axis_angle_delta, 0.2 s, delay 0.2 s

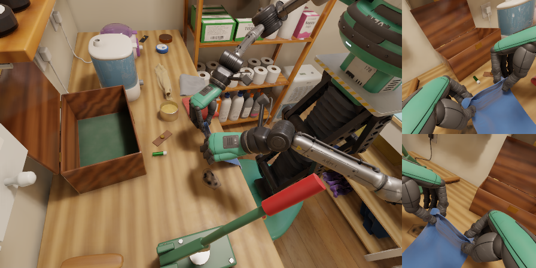R 475 -43 110, 2 34 -94, 97 22 10, 0, tips 16 40 125, 23 53 126, 4 49 126, -13 47 121, -27 49 110. L 471 49 112, 2 -34 -94, -97 22 -10, 0, tips 18 -46 121, 23 -58 126, 4 -54 123, -12 -52 122, -28 -54 109. Base. Camera 649 362 614, -24 -58 -78, -96 27 10

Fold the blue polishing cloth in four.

right position: 7.6 -0.2 -2.2; rotation: -0.25 -0.97 -0.09 1.0; thumb: 0.2 3.1 -1.5; index: -0.4 -2.0 -0.9; middle: 0.1 -1.0 -0.5; ring: 0.0 0.0 0.0; little: 0.0 0.0 0.0
left position: 7.7 0.1 -2.2; rotation: -0.16 -0.93 0.33 1.0; thumb: 0.0 -1.8 -0.9; index: -0.2 1.7 -0.7; middle: 0.0 0.2 -0.1
base: 0.0 0.0 0.0
